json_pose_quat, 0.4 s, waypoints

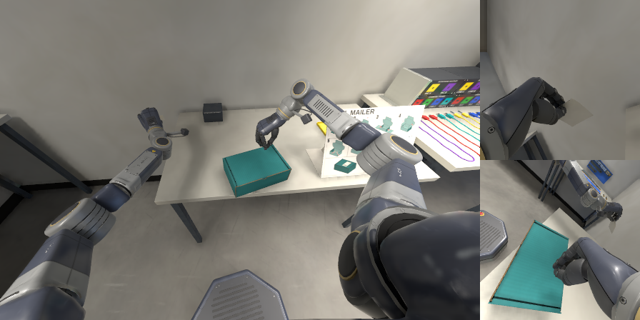R 551 -245 937, -4 0 -100, 7 100 0, 0, tips 14 39 124, 21 49 125, 4 49 125, -13 51 122, -28 53 110. L 826 198 973, 83 23 -50, -49 -13 -86, 0, tips 15 -42 123, 21 -53 125, 4 -53 125, -12 -49 121, -28 -51 109. Base. Camera 109 -21 1391, 65 -17 -74, -25 -97 0
{"right": {"position": [0.551, -0.245, 0.937], "rotation": [0.018, -0.033, -0.999, 0.000], "gripper": 0.000, "thumb": [0.014, 0.039, 0.124], "index": [0.021, 0.049, 0.125], "middle": [0.004, 0.049, 0.125], "ring": [-0.013, 0.051, 0.122], "little": [-0.028, 0.053, 0.110]}, "left": {"position": [0.826, 0.198, 0.973], "rotation": [0.398, -0.690, 0.525, -0.301], "gripper": 0.000, "thumb": [0.015, -0.042, 0.123], "index": [0.021, -0.053, 0.125], "middle": [0.004, -0.053, 0.125], "ring": [-0.012, -0.049, 0.121], "little": [-0.028, -0.051, 0.109]}, "base": [0.000, 0.000, 0.000]}

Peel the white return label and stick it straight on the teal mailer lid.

{"right": {"position": [0.552, -0.246, 0.936], "thumb": [0.014, 0.043, 0.123], "index": [0.022, 0.050, 0.125]}, "left": {"position": [0.827, 0.197, 0.973], "rotation": [0.398, -0.690, 0.525, -0.300], "thumb": [0.017, -0.049, 0.121], "index": [0.020, -0.047, 0.122], "middle": [0.004, -0.051, 0.123]}, "base": [-0.028, -0.030, 0.100]}
